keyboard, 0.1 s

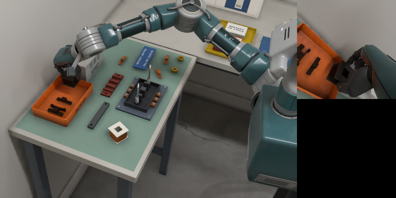R -207 885 981, 9 97 23, -93 0 37, 25, tips 15 18 124, 15 73 125, 6 45 63, -10 43 56, -22 41 51. Base. Camera 977, 5 71 70, 100 -7 0

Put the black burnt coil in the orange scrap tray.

> a1 f14 x15
